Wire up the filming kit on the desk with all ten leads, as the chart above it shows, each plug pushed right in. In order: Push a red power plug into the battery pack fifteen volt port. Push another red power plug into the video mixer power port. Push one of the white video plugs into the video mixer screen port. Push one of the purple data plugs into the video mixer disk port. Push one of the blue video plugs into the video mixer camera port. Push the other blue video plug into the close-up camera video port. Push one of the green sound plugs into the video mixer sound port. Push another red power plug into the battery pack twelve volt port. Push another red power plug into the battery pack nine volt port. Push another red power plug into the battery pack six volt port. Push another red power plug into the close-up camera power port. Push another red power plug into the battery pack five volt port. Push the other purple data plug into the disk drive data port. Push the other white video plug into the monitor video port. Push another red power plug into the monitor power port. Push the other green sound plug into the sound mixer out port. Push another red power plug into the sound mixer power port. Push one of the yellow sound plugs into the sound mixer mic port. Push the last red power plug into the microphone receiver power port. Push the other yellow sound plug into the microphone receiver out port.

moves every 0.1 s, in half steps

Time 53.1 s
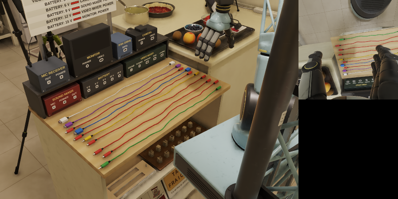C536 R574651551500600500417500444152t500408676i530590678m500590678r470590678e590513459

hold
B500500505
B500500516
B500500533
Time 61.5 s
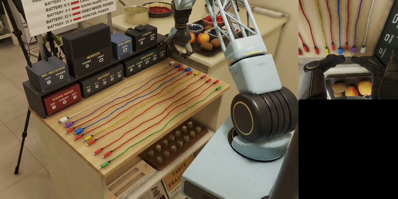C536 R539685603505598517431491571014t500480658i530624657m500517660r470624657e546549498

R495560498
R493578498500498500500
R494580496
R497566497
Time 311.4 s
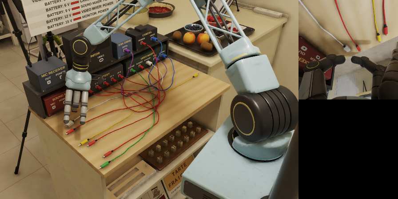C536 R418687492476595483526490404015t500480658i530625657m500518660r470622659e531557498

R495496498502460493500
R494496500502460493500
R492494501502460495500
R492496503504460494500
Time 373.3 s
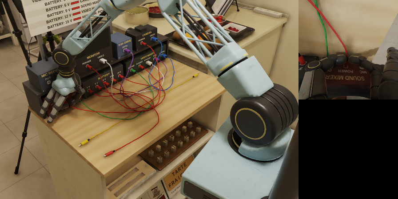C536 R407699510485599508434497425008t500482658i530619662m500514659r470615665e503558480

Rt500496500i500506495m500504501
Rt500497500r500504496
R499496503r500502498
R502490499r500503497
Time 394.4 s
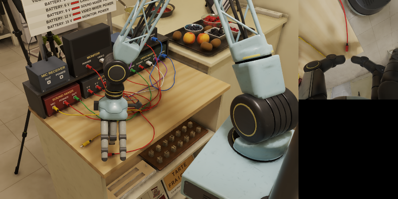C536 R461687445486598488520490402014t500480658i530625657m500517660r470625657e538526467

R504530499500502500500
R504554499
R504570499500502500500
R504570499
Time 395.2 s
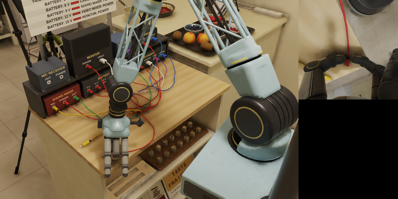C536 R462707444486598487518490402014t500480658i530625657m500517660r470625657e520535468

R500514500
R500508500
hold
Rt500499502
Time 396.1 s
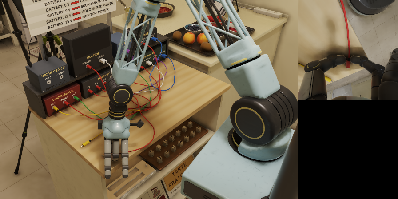C536 R462709445486598488518491402009t500483657i530625657m500515660r470625657e518535467

Rt500503501m500495500
Rt500503501m500495500
Rt500498501m500499499
Rt500501499i500498501m500495497r500497502
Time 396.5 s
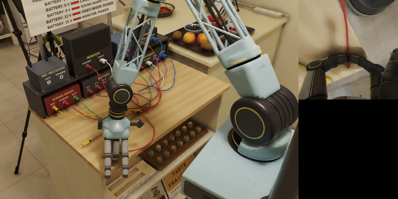C536 R462709445486598488518491402002t500485657i530625657m500511660r470625657e518535467

Rt500504498i500494505m500490494r500493506
Rt500507497i500493506m500488493r500492506
Ri500492506m500489494r500492506
R499500498t500507497i500492506m500489494r500492506
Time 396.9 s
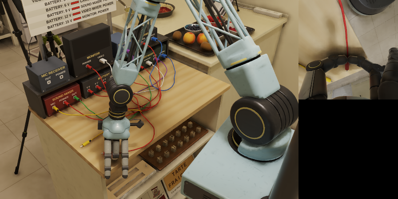C536 R462709445486598488518491402000t500486656i530619662m500508659r470617663e518535467

R501492497t500507497i500492506m500488493r500492505
R502484499t500508497i500492505m500487493r500492505
R504474501t500505498i500492505m500491495r500492505
R510464503t500503499i500492505m500494497r500492504
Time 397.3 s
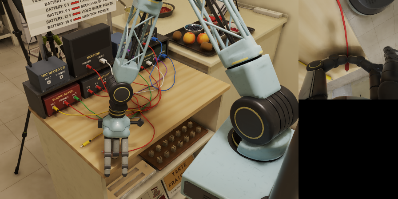C536 R463706444486598488518490402000t500486657i530607670m500507659r470607670e521534468

R516454503i500492505r500492504
R520452503t500504499i500493504m500493497r500493504
R518458504t500504498i500496502
R513470502t500505498m500492496r500496503
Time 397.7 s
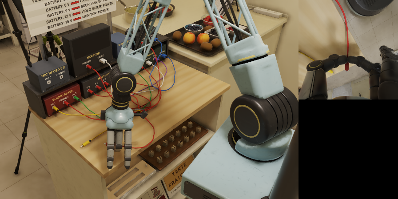C536 R466697445486598488518491402000t500486658i530599675m500507660r470598674e531528468

R509482501t500506497i500498500m500490494r500496502
R504492501t500504498i500498501m500494496
Ri500497501
Ri500497501
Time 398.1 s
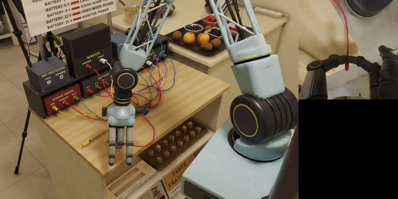C536 R467694445486598488518490402000t500486658i530597675m500507660r470594676e535527468

R500500500
hold
R500490500500502500500
R502476499500504500500
R499456504500508500500
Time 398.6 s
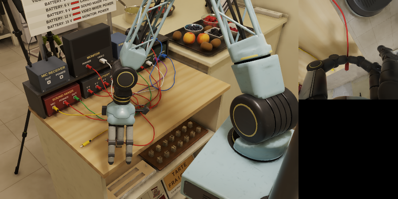C536 R468692445486598488517490402000t500486658i530594676m500507660r470594676e537526467

R495436510502512499500
R486420520502520499500t500505498m500493496
R475410530501526497500t500506497m500491495
R465412545499530498500m500490494
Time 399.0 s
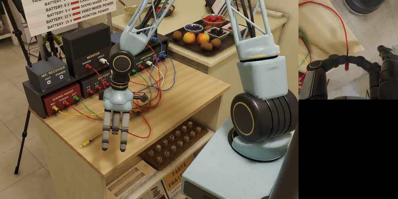C536 R466679448485599491507492401000t500487658i530594676m500507660r470594676e547519460

R455418557499532498500t500507496m500488493
R449432563501534496500t500508495m500487492
R441448566501536496500t500509495m500486491
R438468569501538496500
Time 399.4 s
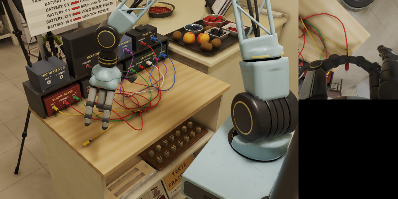C536 R455662461486599495480492402000t500487658i530594676m500507660r470594676e550516457

R439484573501540497500
R438496574503538497500
R436504575503538497500
R433506578501538497500
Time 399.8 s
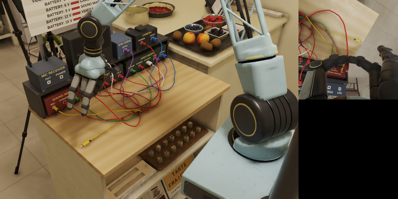C536 R442661476488599498454493411000t500487658i530594676m500507660r470594676e540521461

R431504580501538497500
R430502581501536497500
R428502582501532497500
R432510576502524499500
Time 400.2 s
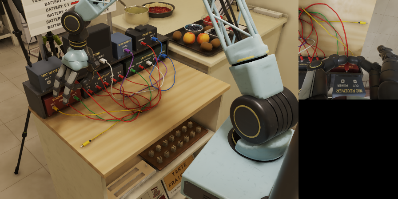C536 R427661492491600500433494426000t500487658i530594676m500507660r470594676e528530468

R443522566
R458530547
R469532533503500501500
R480524520
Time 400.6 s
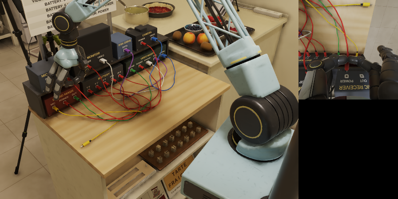C536 R418666503491600501429494430000t500487658i530594676m500507660r470594676e520539474

R489516510t500508495m500487492
R495508508t500506497m500491495
Rt500504498m500493496r500499500
hold
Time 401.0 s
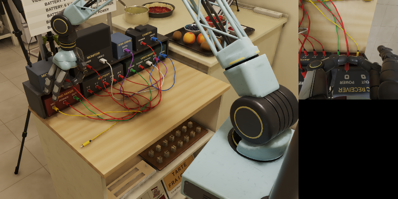C536 R416669505491600502429495430000t500487658i530594676m500507660r470594676e518541475

R500500500r500501500
Rr500501500
hold
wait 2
R493500505
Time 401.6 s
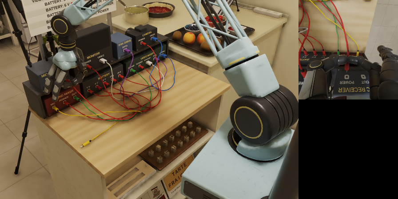C536 R416669505490600502429495430000t500487658i530594676m500507660r470594676e518541475

R487500511
R482502515
R483502517
R486502514
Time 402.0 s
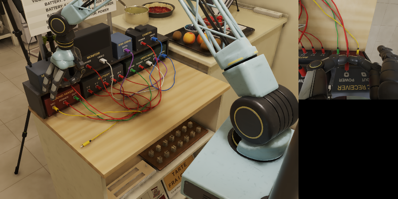C536 R413669507490600502429495430000t500487658i530594676m500507660r470594676e516544476

R488502513
R489504510
R491504510
R492504507
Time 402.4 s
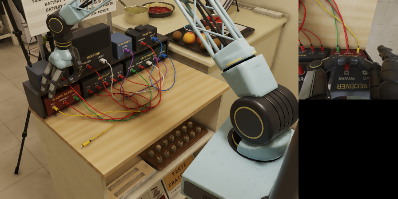C536 R410670510491600502429495430000t500487658i530594676m500507660r470594676e514546477

R494502507
R497500503
R499496503503498501500
R499492503503498503500t500505497m500492495
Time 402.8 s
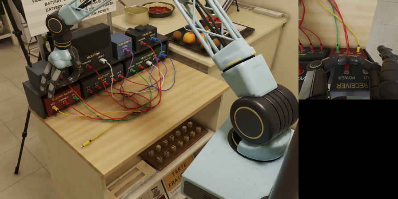C536 R410670511490600502429495429000t500487658i530594676m500507660r470594676e513547478

R499490503503498503500t500506496m500490494
R499490503503498503500t500507496m500489494
R499490503t500508495m500488492
R497486503501496504500t500509495m500486492
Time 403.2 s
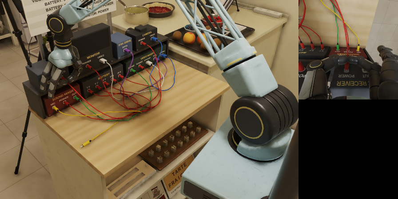C536 R410669511489599504431495428000t500487658i530594676m500507660r470594676e514545477

R498486505t500510494m500485491
R498488505
R497492503503500501500
hold
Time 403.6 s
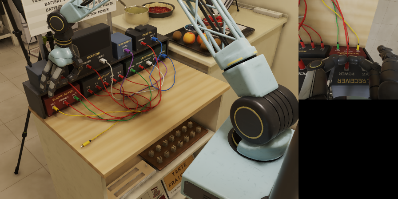C536 R410668511488599504432495427000t500486659i530594676m500507661r470594676e515544477

hold
hold
hold
hold
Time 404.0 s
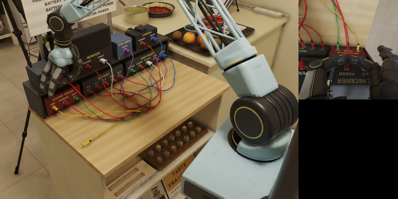C536 R410668511488599505432495427000t500486659i530594676m500507661r470594676e515544477

R494492507503496503500
R491490510507494506500
R488488513505494507500
R488490515504496505500
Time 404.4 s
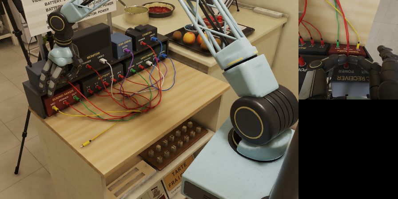C536 R409667512485599506434495425000t500486659i530594676m500507661r470594676e516544476

R490494512
R489494510
R491496512
hold
hold
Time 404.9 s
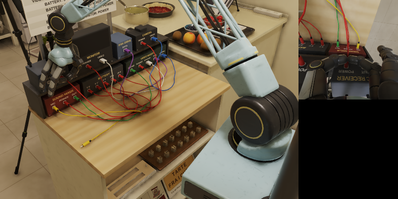C536 R409667512485599507434495425000t500486659i530594676m500507661r470594676e516544477

R496494508e507500506
R499494503t500511493i500501500r500501500
R501496502t500507495i500508496m500490493r500508496
Rt500500498i500517491m500501497r500517491
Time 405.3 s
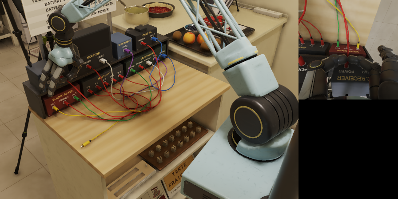C536 R409667512484599507435495425000t500486659i530596676m500507661r470597676e517543477

R498496501t500495499i500522487m500509499r500522486
Rt500494499i500521485m500510500r500520486
Rt500493500i500514489m500509501r500515489
Rt500495499i500508493m500504500
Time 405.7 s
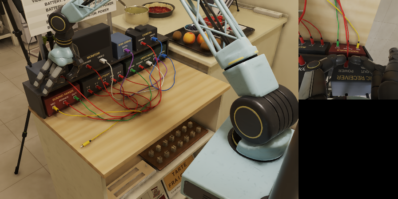C536 R408666512484598507435495425012t500481658i530621660m500517660r470622660e517543477

Rt500498500
R502498499
R504490499t500501500
R507482495
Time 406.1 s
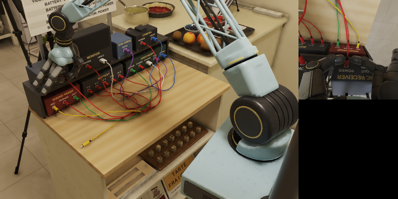C536 R409666512484598507435495424016t500479658i530625657m500518660r470624658e517543477

R512478487t500501500
R519478476
R531476461500494500500
R537476450498486501500
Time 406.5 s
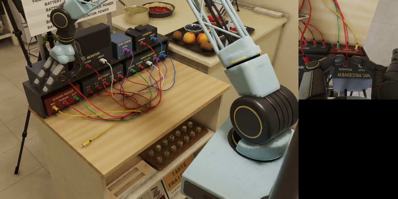C536 R413661507484598507436495424015t500480658i530625657m500518660r470623658e521538473

R540480445498476501500
R536488446497466499500
R534494447497460499500
R530496449497458499500
